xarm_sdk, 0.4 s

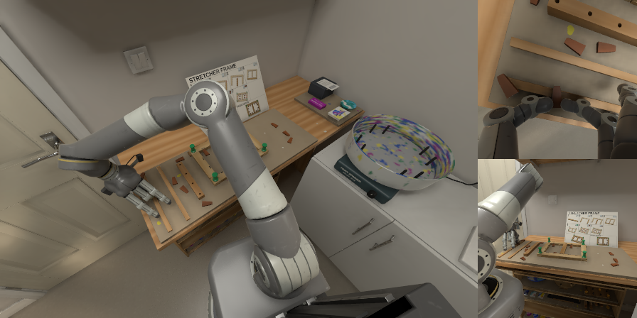R 478 347 31, 4 -28 -96, -88 -47 10, 12, tips 0 -19 158, 30 112 167, 0 16 160, -30 111 168. Camera 11 130 690, 59 -22 -78, -35 -94 0
arm.set_servo_cartesian([477.5, 347.5, 31.5, 174.1, -15.3, -60.0])
arm.set_gripper_position(67)
arm.move_thumb(0.0, -19.5, 158.3)
arm.move_index(30.3, 112.2, 166.6)
arm.move_middle(0.0, 15.8, 160.1)
arm.move_ring(-30.3, 110.8, 167.7)

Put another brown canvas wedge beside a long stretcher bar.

arm.set_servo_cartesian([480.5, 315.5, 42.6, 174.5, -13.6, -71.2])
arm.set_gripper_position(0)
arm.move_thumb(0.0, -16.6, 157.3)
arm.move_index(30.3, 107.6, 169.5)
arm.move_middle(0.0, 11.8, 158.4)
arm.move_ring(-30.3, 109.0, 168.5)
